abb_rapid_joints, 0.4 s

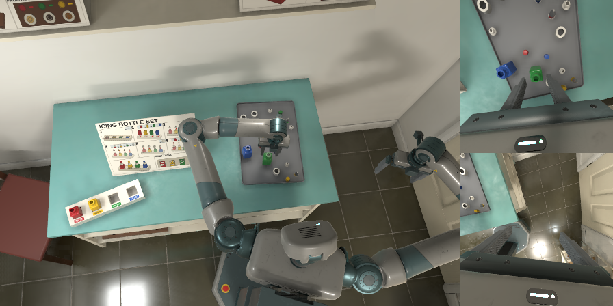R joints 115 58 -85 116 -66 107 -118, 481 -320 320, 0 0 -100, 0 -100 0, 128. L joints 87 40 -83 119 -90 96 -89, 520 168 117, 0 0 -100, 20 -98 0, 55. Torso joints 644. Base. Camera -121 212 1659, 36 8 -93, 27 -96 2
T_ROB_R: MoveAbsJ [115.1,58.1,-85.4,115.6,-66.1,106.9,-118.3], vmax, fine, tool0;
T_ROB_R: g_MoveTo 128.0;
T_ROB_L: MoveAbsJ [86.7,40.0,-82.5,119.0,-89.9,96.1,-89.4], vmax, fine, tool0;
T_ROB_L: g_MoveTo 55.2;
Set_torso [643.6];
Set_base [0.0,0.0,0.0];

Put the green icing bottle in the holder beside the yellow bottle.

T_ROB_L: MoveAbsJ [84.6,40.4,-83.3,119.1,-92.0,94.5,-89.4], vmax, fine, tool0;
Set_base [-0.2,0.1,0.0];
